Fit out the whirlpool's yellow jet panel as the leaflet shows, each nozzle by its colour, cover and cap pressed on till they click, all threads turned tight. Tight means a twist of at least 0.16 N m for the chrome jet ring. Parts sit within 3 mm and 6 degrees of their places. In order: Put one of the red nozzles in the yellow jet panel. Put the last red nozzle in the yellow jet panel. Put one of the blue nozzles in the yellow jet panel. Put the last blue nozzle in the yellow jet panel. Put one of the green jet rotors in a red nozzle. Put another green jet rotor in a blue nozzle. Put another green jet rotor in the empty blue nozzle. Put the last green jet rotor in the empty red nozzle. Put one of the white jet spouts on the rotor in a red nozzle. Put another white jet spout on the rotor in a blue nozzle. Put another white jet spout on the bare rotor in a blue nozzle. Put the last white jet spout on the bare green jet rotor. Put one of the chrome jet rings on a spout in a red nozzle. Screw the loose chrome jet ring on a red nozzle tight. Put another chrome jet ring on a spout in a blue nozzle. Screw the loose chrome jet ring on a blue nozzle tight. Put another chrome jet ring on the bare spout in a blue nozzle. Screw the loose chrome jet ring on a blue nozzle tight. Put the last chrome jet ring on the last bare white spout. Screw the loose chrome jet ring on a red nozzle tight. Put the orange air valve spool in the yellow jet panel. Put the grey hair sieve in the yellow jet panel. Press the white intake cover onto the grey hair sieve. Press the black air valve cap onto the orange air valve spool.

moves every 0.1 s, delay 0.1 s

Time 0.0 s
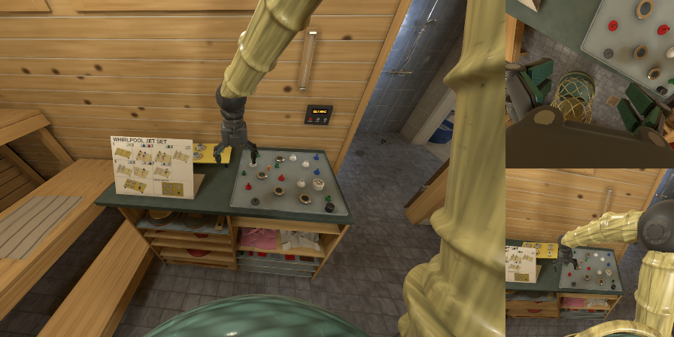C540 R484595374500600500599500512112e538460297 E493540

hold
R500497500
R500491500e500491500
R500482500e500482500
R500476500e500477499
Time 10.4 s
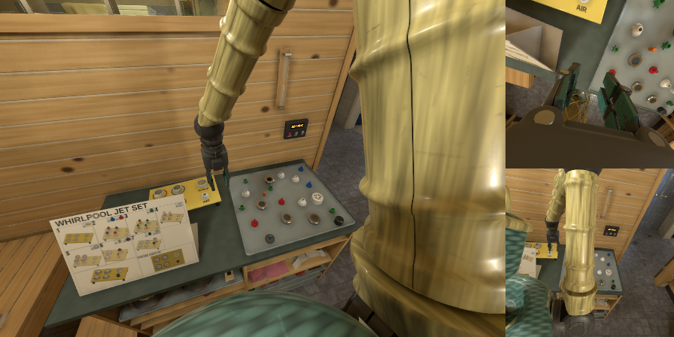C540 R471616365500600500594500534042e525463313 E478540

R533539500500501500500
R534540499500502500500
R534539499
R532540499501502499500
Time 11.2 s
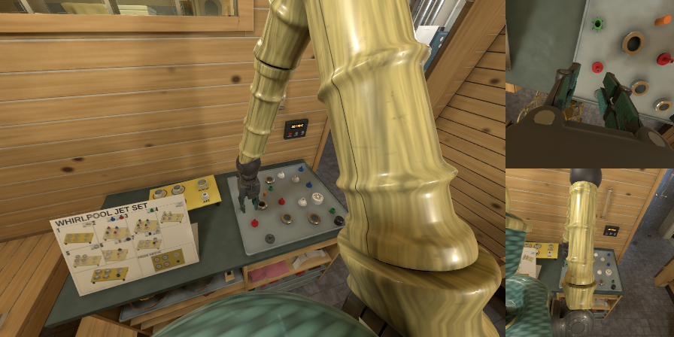C540 R498652365499600500596501529042e521479335 E478540

R512536499500501499500
R506525499
R503516499
R501507500
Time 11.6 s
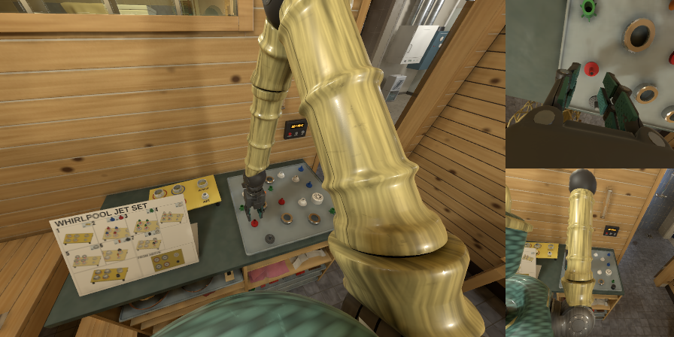C540 R502664364500600500596500529042e517488343 E478540

hold
hold
R499499500500501500500
hold
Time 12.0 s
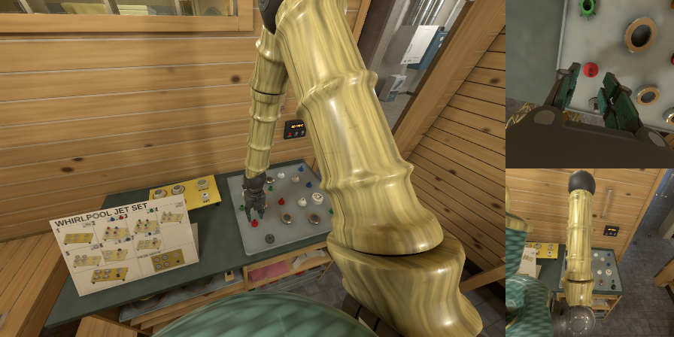C540 R501664365500600500596500528042e516488343 E478540

R500501500
R500503500
R500507500
R501512500
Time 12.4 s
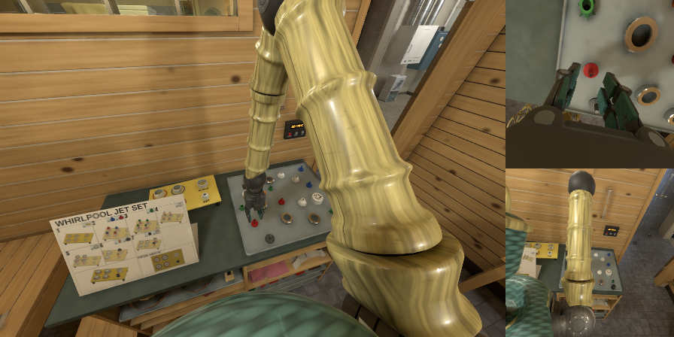C540 R501666365500600500596500528042e515489344 E478540

R501516501
R501517501
R501515500
R500511500
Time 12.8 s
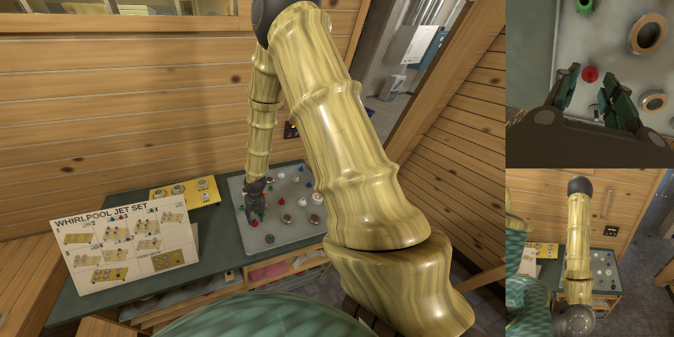C540 R502672365500600500596500528042e513494347 E478540

R500506500
hold
hold
R500499500500500500460
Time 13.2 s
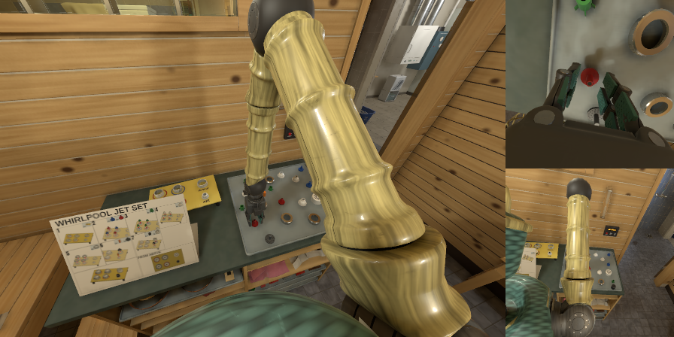C540 R502674365500600500596500528042e512497349 E478540

R499500500500500500460
R499500500500500500461
hold
hold
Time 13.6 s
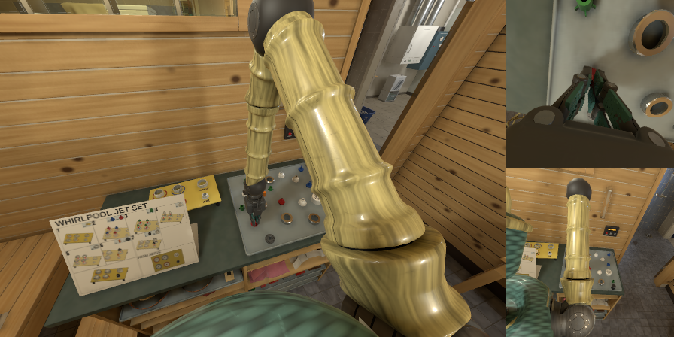C540 R502674365500600500596500528006e512497349 E478540

hold
hold
hold
R500494500
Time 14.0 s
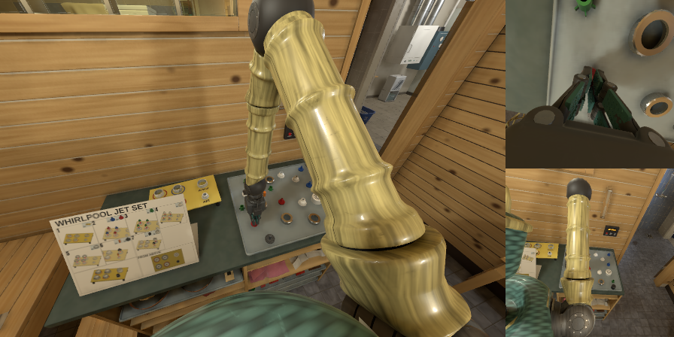C540 R502674365500600500596500528006e512497349 E478540

R500486500
R499474499
R496463500
R491456502
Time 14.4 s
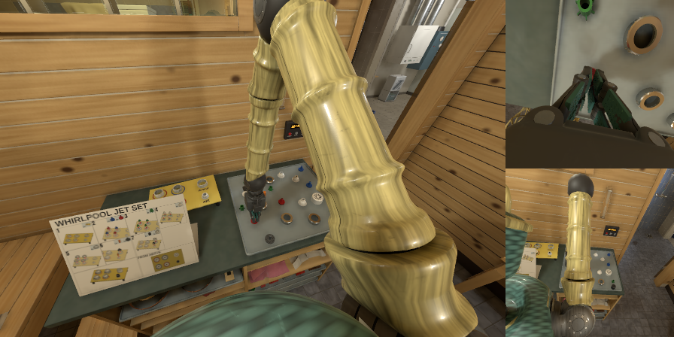C540 R501664365500600500596500528006e516488343 E478540

R484455504e519469473
R475461508
R466469512
R458480514
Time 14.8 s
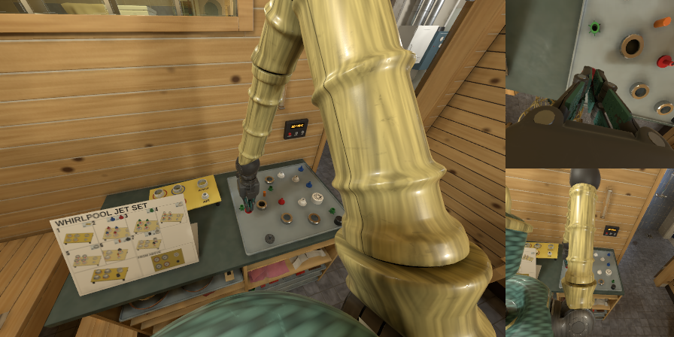C540 R491647369500600500596500528006e520477333 E478540

R451487516
R448494517
R447497518
R448500518
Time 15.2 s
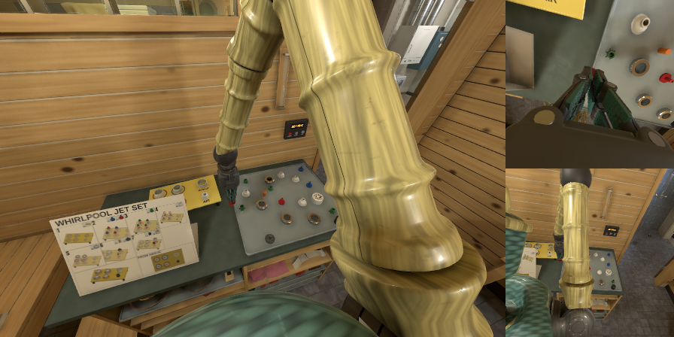C540 R470643376501600499596499528006e510480332 E478540

R448500518
R448500517
R447499517
R447500516
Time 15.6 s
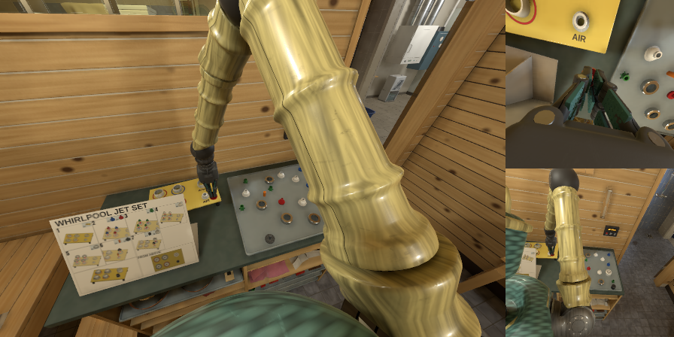C540 R450643382501600499596499528006e501485333 E478540

R447500516e475520505
R447500516e475522505
R448500516e474523504
R447500515e473525503
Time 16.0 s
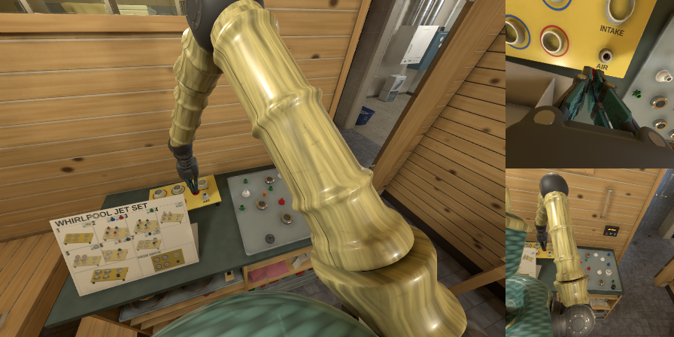C540 R427644389501600499596500528006e489494335 E478540

R446499514e473526502
R447500514e474528503
R447500514e481532510
R447501514e487537516
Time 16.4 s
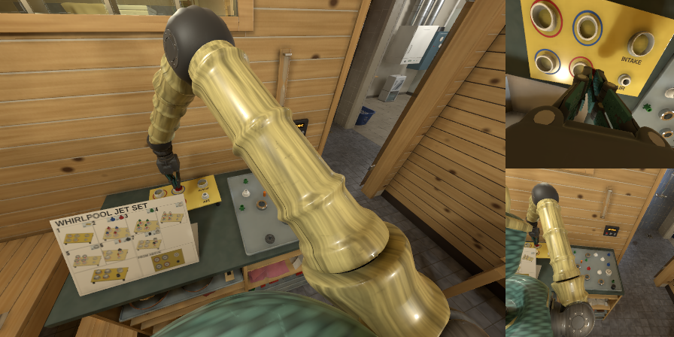C540 R401644396501600499596500528006e476510338 E478540

R448502514e487541517
R451507513e487545517
R456513512e484547512
R466520510e487546511
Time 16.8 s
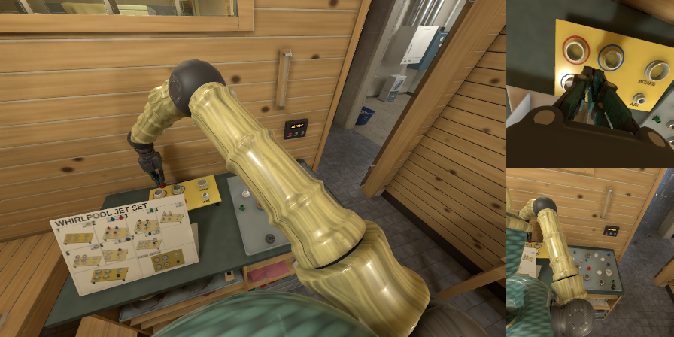C540 R380646401501600499596500528006e469530345 E478540

R475522507e490540509
R486520504e493528505
R494515502
R498507501
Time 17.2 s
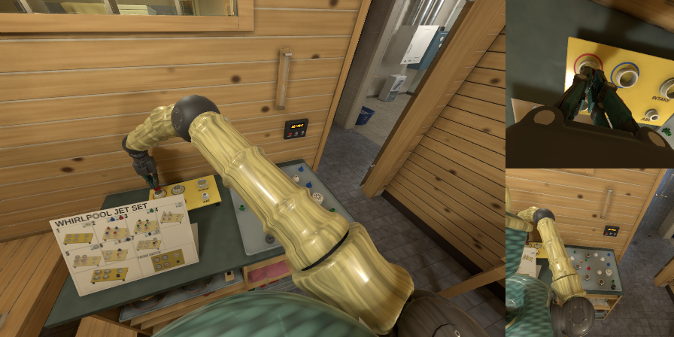C540 R372654403500600499596500528006e465543347 E478540

R500502500
hold
hold
hold
hold
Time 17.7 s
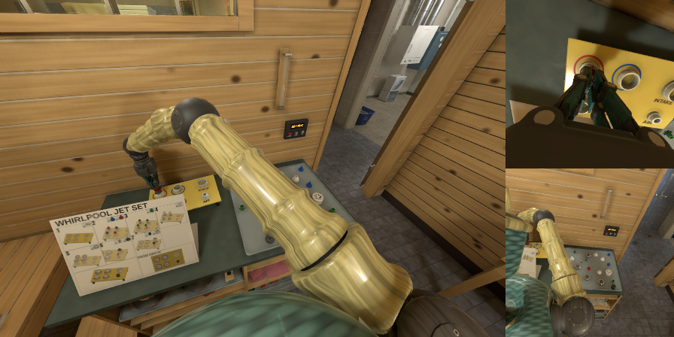C540 R372655403500600500596500528006e465543347 E478540

R500500500
R500502499
R499504499
R499506499
R500508499
R500509498
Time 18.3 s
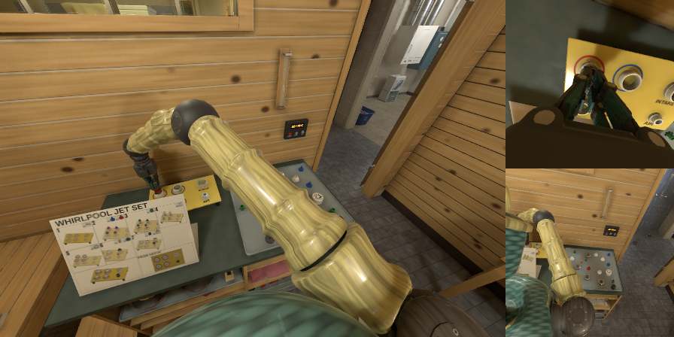C540 R372657403500600500596500528006e465544347 E478540

R500510499
R500511500
R500512500
R500510500501500500500
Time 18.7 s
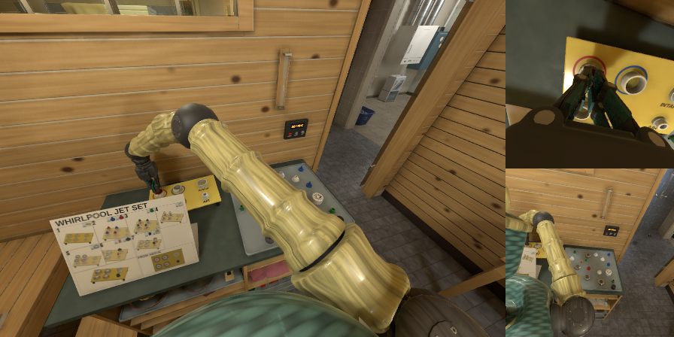C540 R372662403500600500596500528006e464548348 E478540

R500506500
R500504500
hold
hold
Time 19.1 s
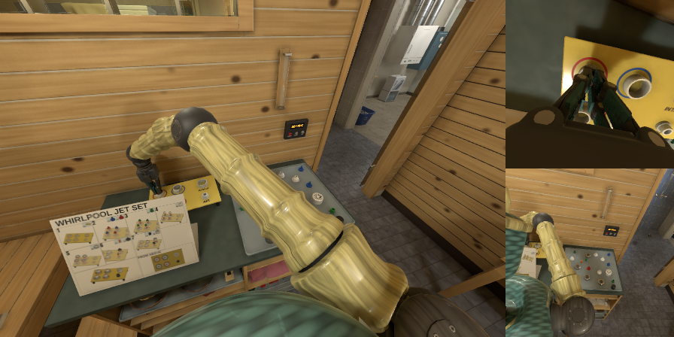C540 R372664402500600500596500528006e463549347 E478540

hold
R500501500500500500536
hold
hold
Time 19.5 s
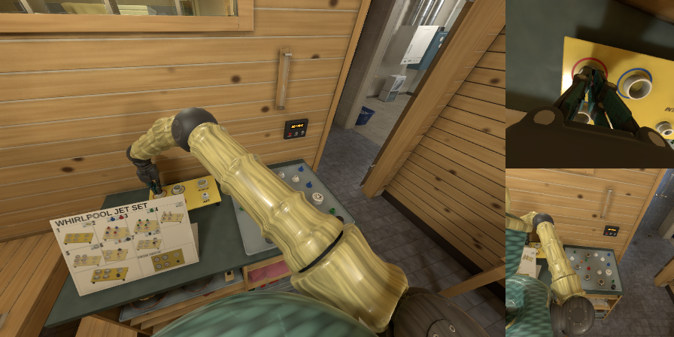C540 R372665402500600500596500528022e463549347 E478540

hold
hold
R500499500
hold
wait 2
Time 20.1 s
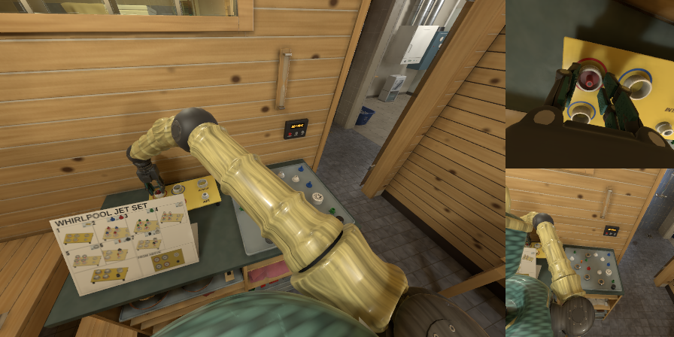C540 R372664402500600500596500528042e463549347 E478540

R500494499
R501486499
R505477500
R512471499
R523471499
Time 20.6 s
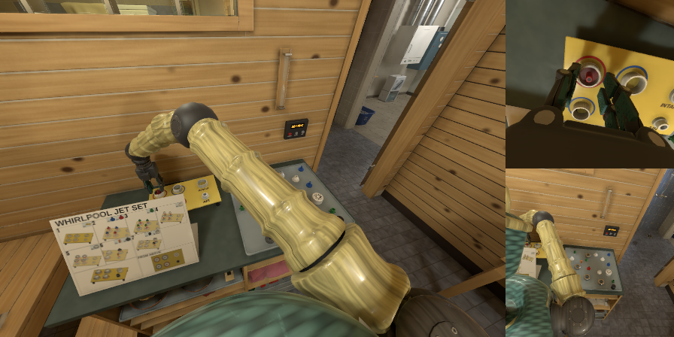C540 R373658402500600500596500528042e466541347 E478540

R533474499e527460506
R543483498e533461509
R551491498
R555496498
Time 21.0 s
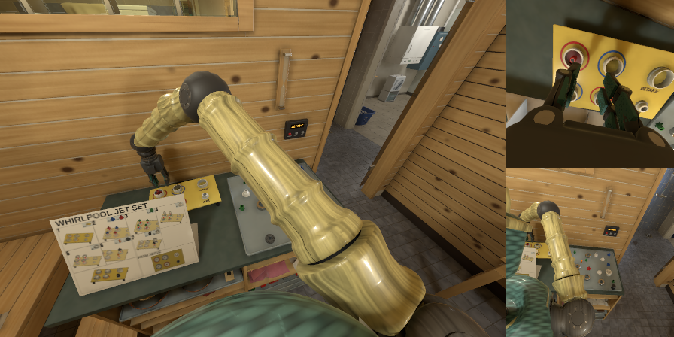C540 R389649402500600501596500528042e479524350 E478540

R556499498
R557500498
R556500498e537477507
R556499499
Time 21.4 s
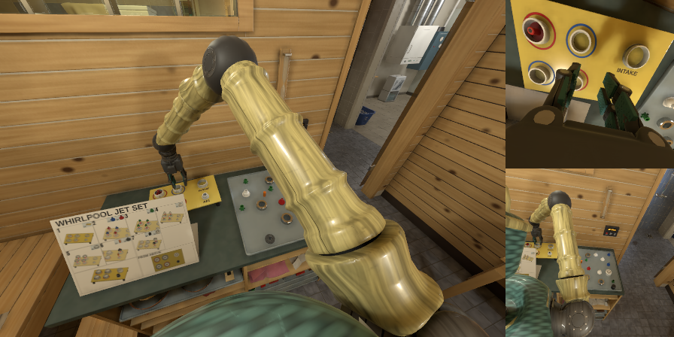C540 R413649401499600501596500528042e494511352 E478540

R556500499
R555500498
R556500498
R556500498e537484503
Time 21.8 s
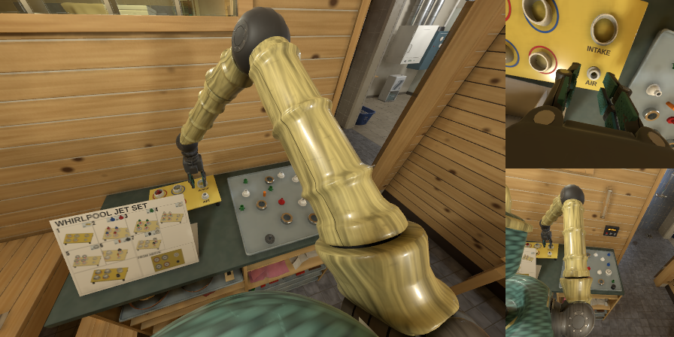C540 R437648401500600501596500528042e509502353 E478540

R556500498e538486503
R556500498
R555500498
R555500498
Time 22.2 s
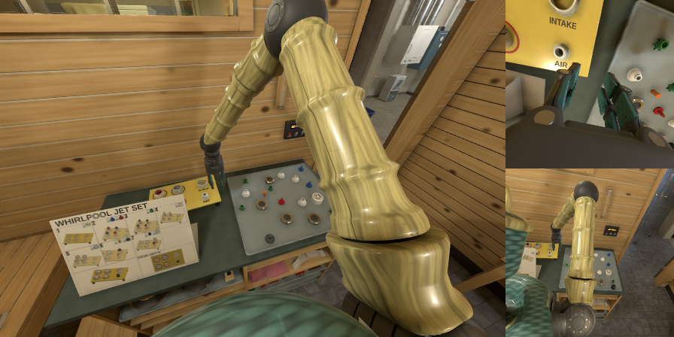C540 R461648400500600500596500528042e525496353 E478540

R556500498
R556500499e540491499
R555500498
R556500498
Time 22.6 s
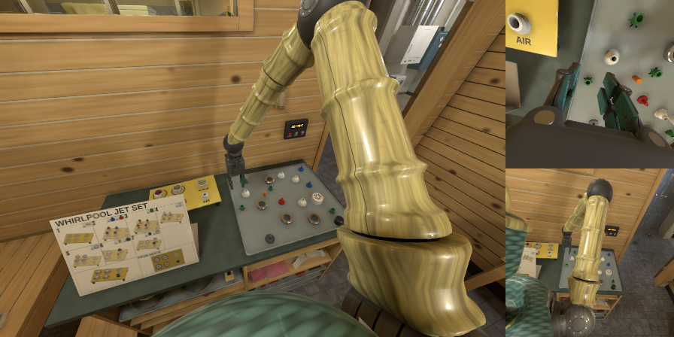C540 R485649399500600500596500528042e542492353 E478540

R555500498
R554499498
R555500498e542497494
R555503498e542499495
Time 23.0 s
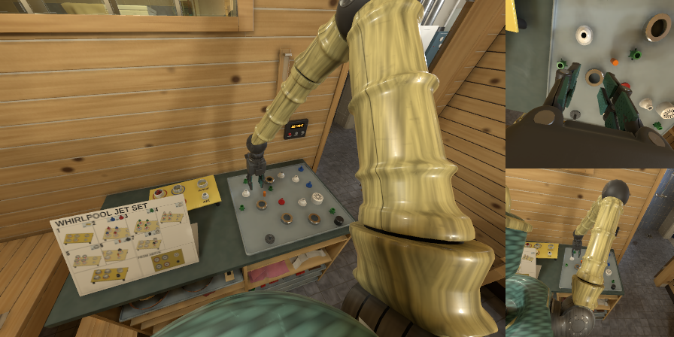C540 R506648399500600500596500528042e554490351 E478540

R554507499e537502496
R548514499e528506500
R540522499e520511505
R530528499e509515511
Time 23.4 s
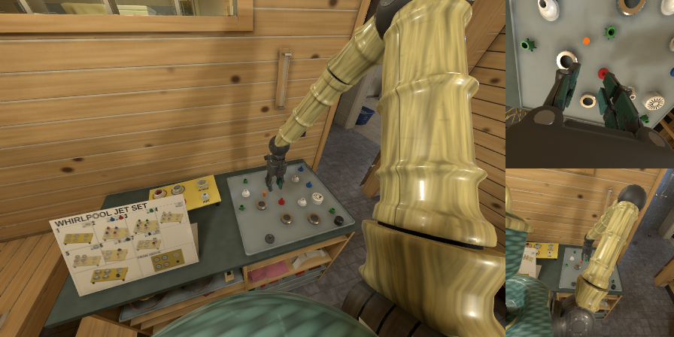C540 R531653398500600500596500528042e573493350 E478540

R521530500500500500500e500516514
R512524500e495513512
R505516499e495510508
R501507499
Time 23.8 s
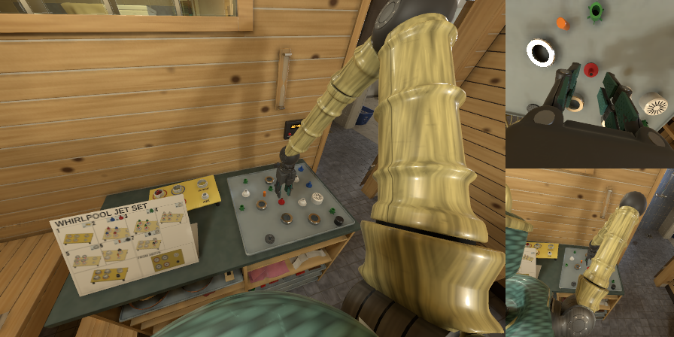C540 R539664398499600500596501528042e573499355 E478540

hold
hold
hold
R499502500
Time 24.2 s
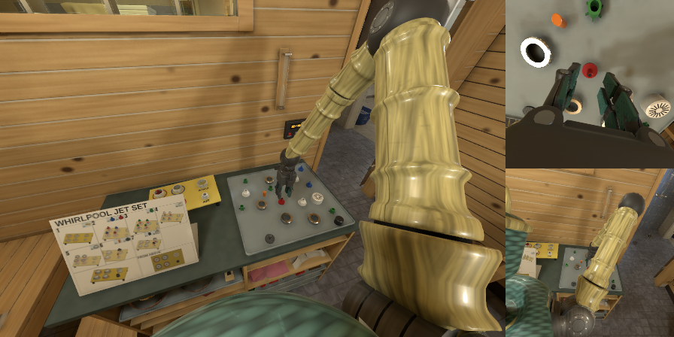C540 R540665398500600500596500528042e573499355 E478540

R499506500
R499511500
R499514500
R500515500
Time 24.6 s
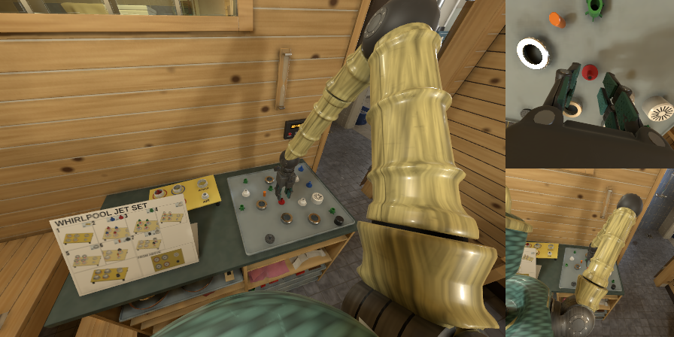C540 R539669398500600500596500528042e570502358 E478540

R500513500
R500510500
R499506500
hold
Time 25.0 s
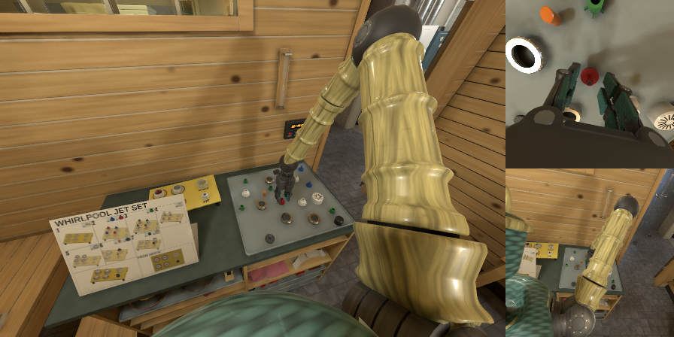C540 R539674398500600500596500528042e568505360 E478540

hold
R500499499500500500460
R500499500500500500460
R500500500500500500461
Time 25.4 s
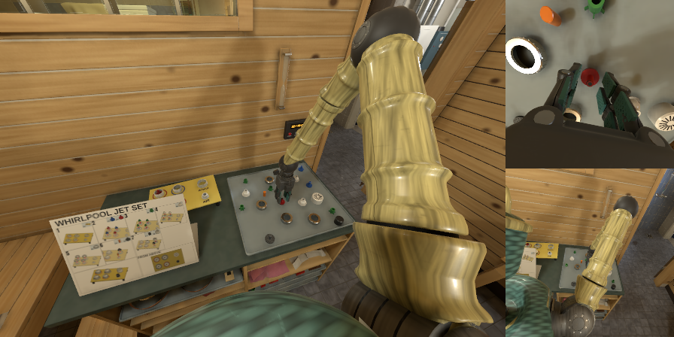C540 R539674398500600500596500528018e568505360 E478540

hold
hold
hold
hold
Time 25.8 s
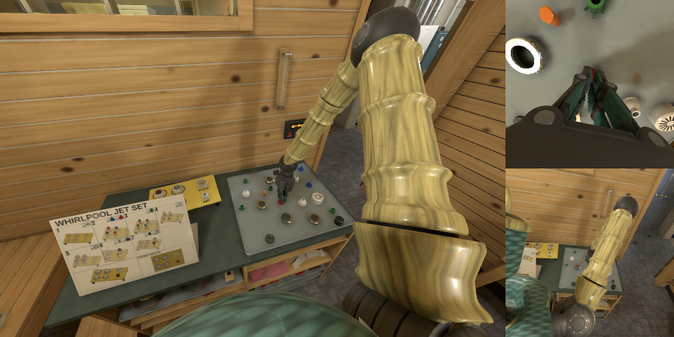C540 R539674398500600500596500528006e568505360 E478540

hold
R500493500
R499485499
R498473499
R496464499e513477481
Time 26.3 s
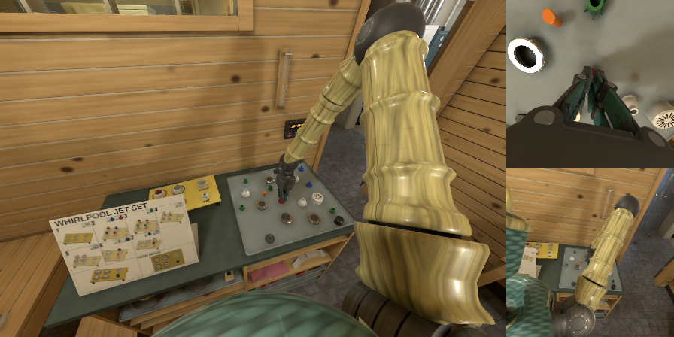C540 R539670398500600500596500528006e570500357 E478540

R490457498e513474477
R483455498e507474477
R472461498e495477482
R462469497e485483488
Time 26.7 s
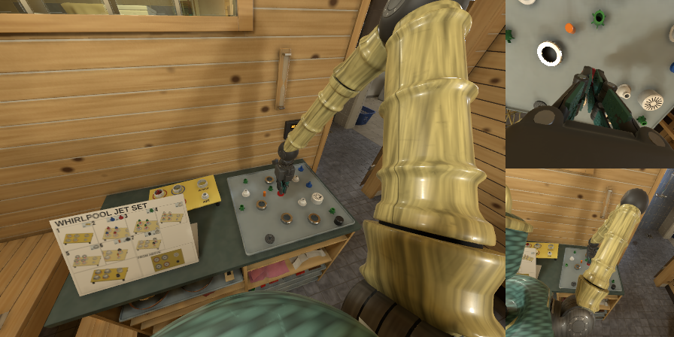C540 R534652398500600501596500528006e572490348 E478540

R454480496e474489495
R449488496e467494500
R446494495e463498504
R444498496e461501505
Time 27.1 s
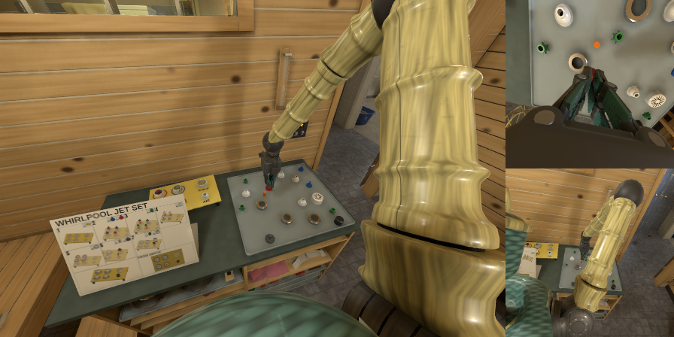C540 R514644396500600500596500528006e558486347 E478540

R444499496e461503505
R445500496e462505504
R445499496e462505503
R445500495500500500500e462506502
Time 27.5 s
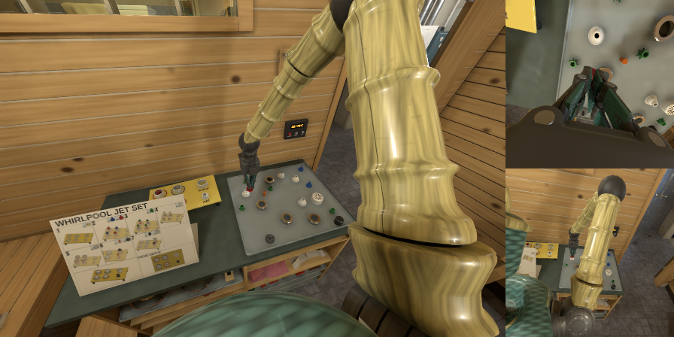C540 R490644394500600500596500528006e541488348 E478540

R444499496e462507501
R444500496e463508501
R445500496e464509500
R444500496e464510499
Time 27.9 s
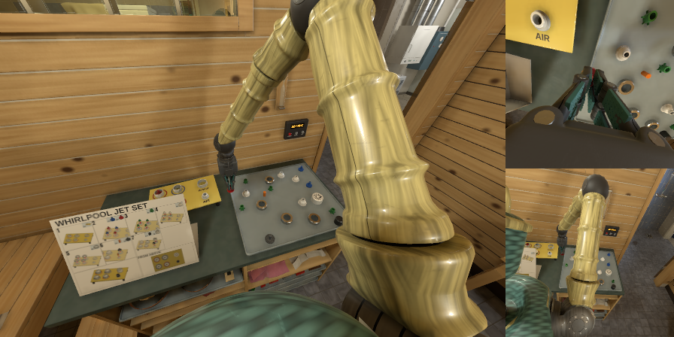C540 R466644392501600500596499528006e524491349 E478540

R444499496e464511498
R445499496e464511497
R444500496e464513497
R445500496e465514497
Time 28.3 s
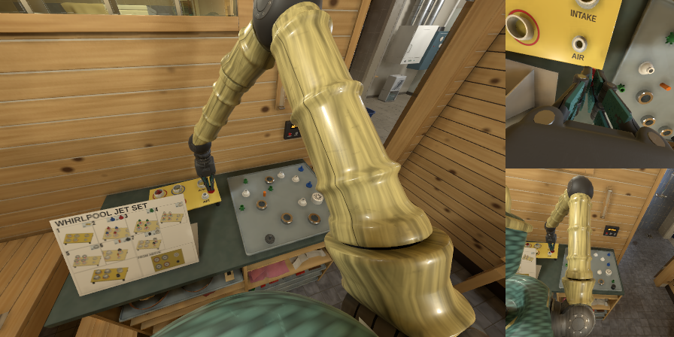C540 R442644391501600500596499528006e508496347 E478540

R445500496e466516496
R445501496e466517496
R449507496e466521497
R454512497e468523498
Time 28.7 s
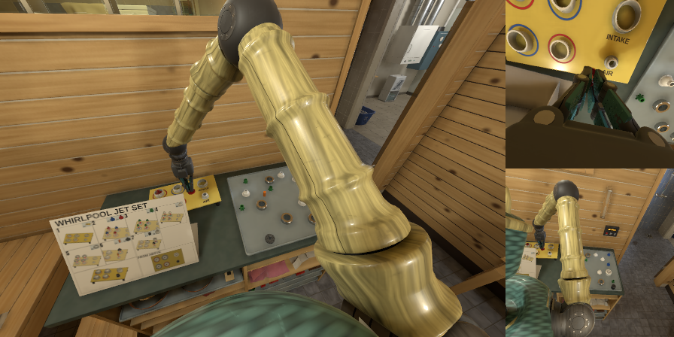C540 R418645389501600500596500528006e493504346 E478540

R464519497e473524500
R474522498e478523502
R486520499
R494514500
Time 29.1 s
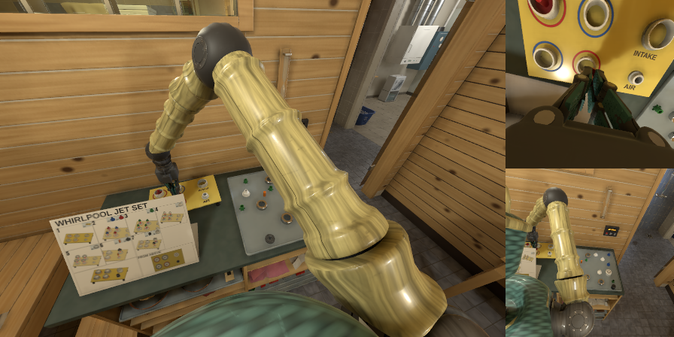C540 R404653388500600500596500528006e483514346 E478540

R498507500
hold
hold
hold
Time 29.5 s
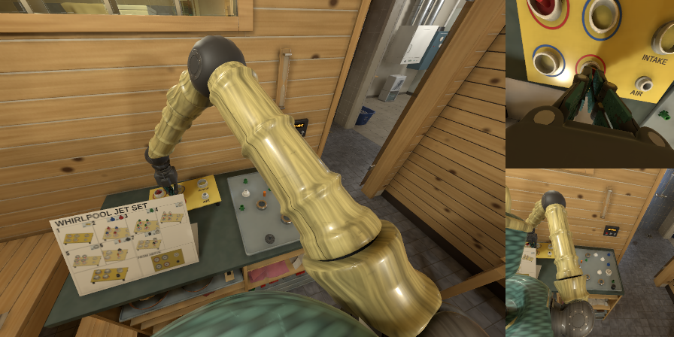C540 R403656388500600500596500528006e482515347 E478540

hold
hold
R501499500
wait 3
R500501500
R500502500
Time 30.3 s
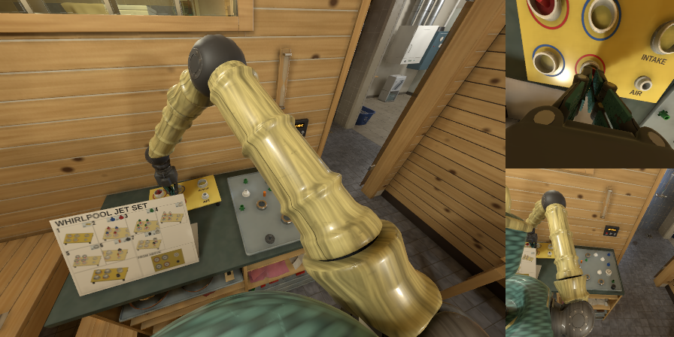C540 R403655388500600500596500528006e482515347 E478540

R500503500
R500505500
R501507500
R501509500
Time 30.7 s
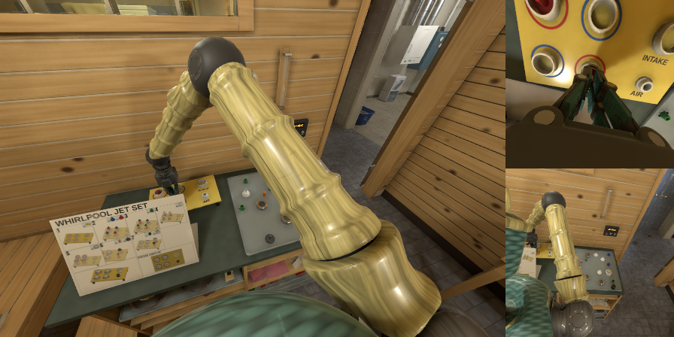C540 R403657388500600500596500528006e482516347 E478540

R500510500
R500511500
R500511500
R500510500
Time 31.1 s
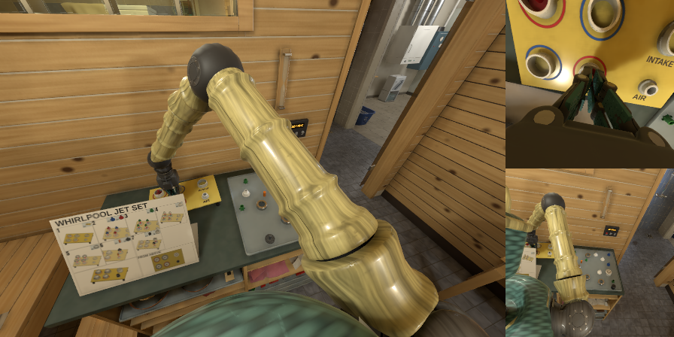C540 R403662388500600500596500528006e480519348 E478540

R500506500
R500503500
R500501500
hold
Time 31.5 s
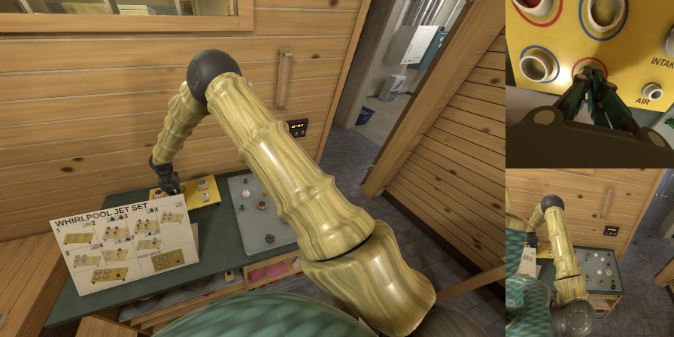C540 R403664388500600500596500528006e480521348 E478540

hold
R500501500500500500536
hold
hold
hold
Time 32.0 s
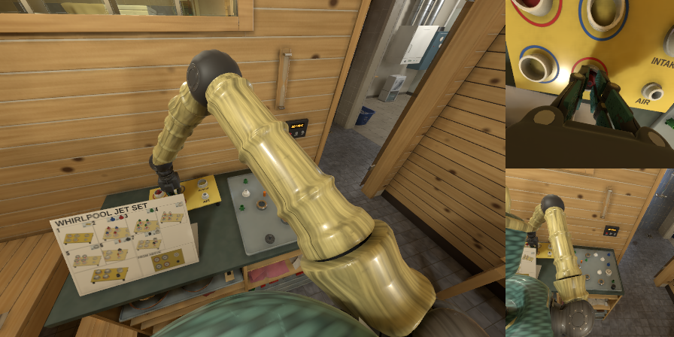C540 R403665388500600500596500528037e480521348 E478540

hold
hold
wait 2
R500493500
R501486500
